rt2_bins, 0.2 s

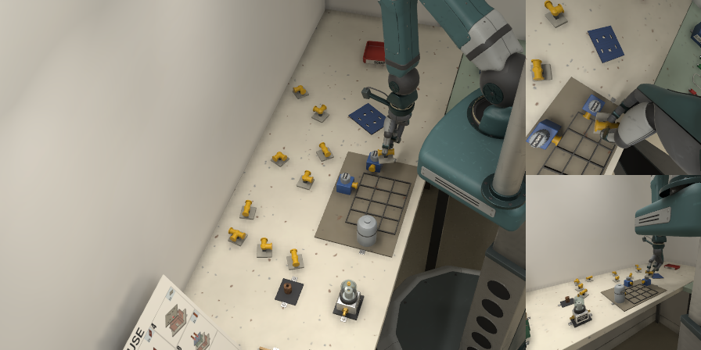R 333 22 903, -13 59 -80, 19 -78 -60, 6, tips 15 32 124, 16 60 125, 7 45 65. Base. Camera -383 1043 2315, 50 -40 -77, -71 -70 -9

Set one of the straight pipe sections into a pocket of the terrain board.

0 114 142 120 128 127 88 255 128 128 128 128 128 128 128 128 128 128 128 128
